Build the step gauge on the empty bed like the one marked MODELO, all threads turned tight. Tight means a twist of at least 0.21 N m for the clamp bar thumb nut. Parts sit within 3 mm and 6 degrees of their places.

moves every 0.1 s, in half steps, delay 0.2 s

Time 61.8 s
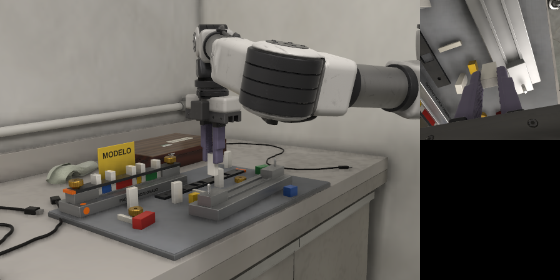C510 R500553481500600501576501435019e521508393

hold
R500500500
hold
R500502500
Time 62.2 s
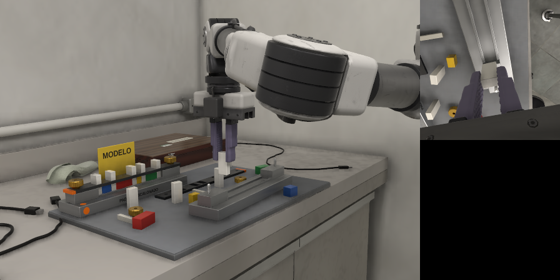C510 R502553478500600500582500442019e523508391

R500510500
R497518499
R497528499
R500536500
R500534500
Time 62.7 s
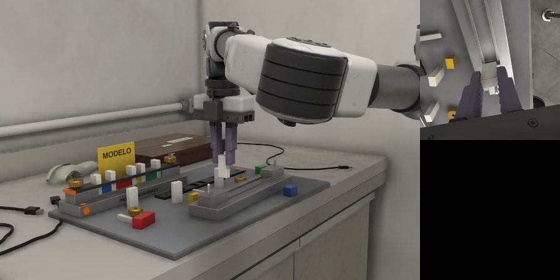C510 R502556478500600500581500442019e523510391

R499526498
R498520496
R499516498
R499512498
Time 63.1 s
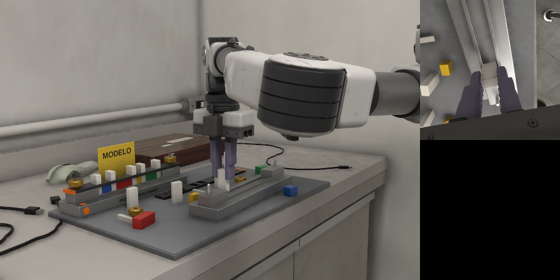C510 R502563477500600500581500442019e523514390

R498508501
R500504500
hold
hold
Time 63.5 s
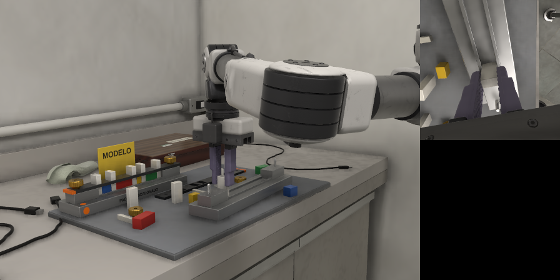C510 R502565477500600500581500442019e523515390

R500500500
hold
hold
hold
R500500500500500500513
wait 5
